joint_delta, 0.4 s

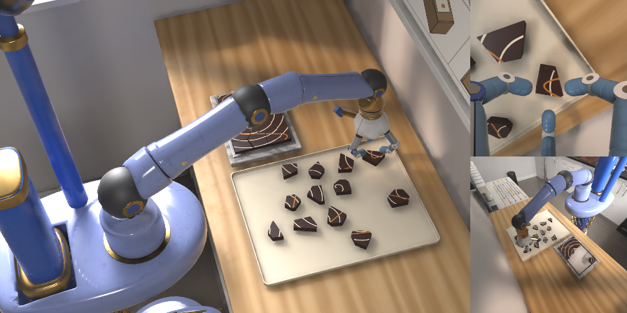R joints -13 69 -9 43 9 64 -9, 710 119 890, 8 1 -100, 96 28 8, 43, tips 0 -29 133, 25 14 133, -25 15 133. Torso joints 577. Base. Camera 118 -1040 2428, 12 63 -77, 96 -28 -8

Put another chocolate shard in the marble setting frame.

R505511497481502502511501t500500500i500500500m500500500 B500500500
